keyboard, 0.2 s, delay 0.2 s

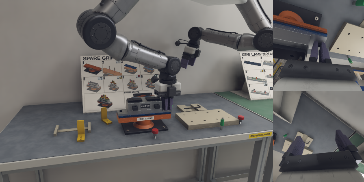R 290 183 1159, -18 97 13, 58 0 82, 94. L 128 303 805, 0 100 0, 96 0 29, 9. Base. Camera 392, 0 28 96, 100 0 0

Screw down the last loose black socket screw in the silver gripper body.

L> d5 w3 q24 z15
